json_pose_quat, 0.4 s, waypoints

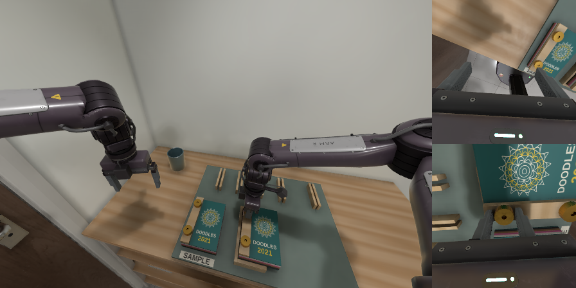R 455 -168 102, 1 0 -100, -95 32 -1, 38. L 481 199 263, 0 0 -100, 0 -100 0, 110. Base. Camera 143 -9 659, 80 -9 -60, -11 -99 0
{"right": {"position": [0.455, -0.168, 0.102], "rotation": [0.004, -0.583, 0.812, 0.000], "gripper": 0.038}, "left": {"position": [0.481, 0.199, 0.263], "rotation": [0.001, -1.000, 0.000, 0.001], "gripper": 0.110}, "base": [0.000, 0.000, 0.000]}

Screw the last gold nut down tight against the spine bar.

{"right": {"position": [0.455, -0.168, 0.103], "rotation": [0.003, -0.877, 0.480, 0.003]}}
